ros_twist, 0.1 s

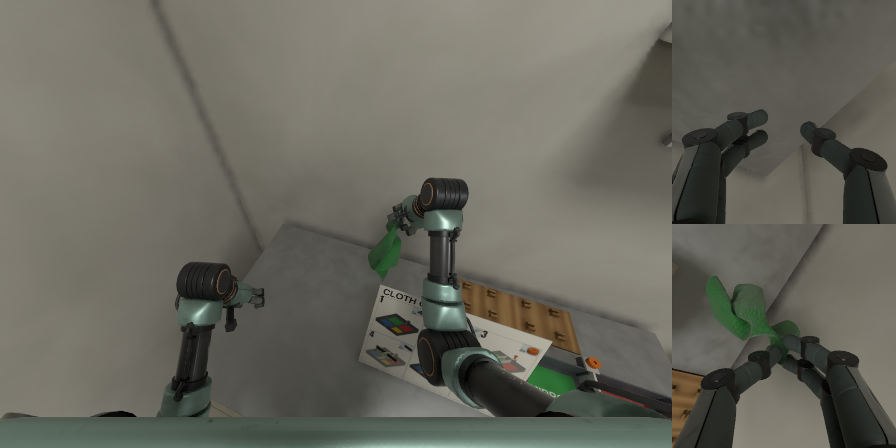R 593 -197 1139, 46 10 -88, 82 33 47, 0, tips 0 -10 146, 12 7 148, -12 4 147. L 381 250 1032, 21 0 -98, -17 98 -4, 32, tips 0 25 145, 12 -24 146, -12 -24 147. Base. Head 0 49. Camera 132 0 1655, 66 0 -75, 0 -100 0

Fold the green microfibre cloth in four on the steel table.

right_twist: {linear: {x: -0.019, y: 0.030, z: 0.091}, angular: {x: 0.22, y: -0.11, z: -0.52}}
right_gripper: {position: 0.000}
right_thumb: {thumb_x: 0.000, thumb_y: 0.000, thumb_z: 0.000}
right_index: {index_x: 0.000, index_y: 0.000, index_z: 0.000}
right_middle: {middle_x: 0.000, middle_y: 0.000, middle_z: 0.000}
left_twist: {linear: {x: 0.000, y: 0.000, z: 0.000}, angular: {x: 0.00, y: 0.00, z: 0.00}}
left_gripper: {position: 0.032}
left_thumb: {thumb_x: 0.000, thumb_y: 0.000, thumb_z: 0.000}
left_index: {index_x: 0.000, index_y: 0.000, index_z: 0.000}
left_middle: {middle_x: 0.000, middle_y: 0.000, middle_z: 0.000}
cmd_vel: {linear: {x: 0.000, y: 0.000}, angular: {z: 0.00}}
head: {pan: 0.00, tilt: 0.00}
